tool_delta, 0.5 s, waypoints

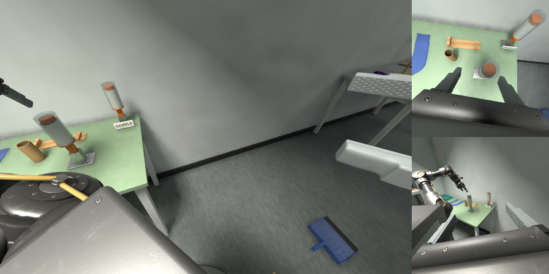R 157 82 130, -82 7 57, 56 -17 81, 110. L -580 224 395, -13 86 50, 97 0 24, 83. Camera 535, 0 66 75, 100 0 0

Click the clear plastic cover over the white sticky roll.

done
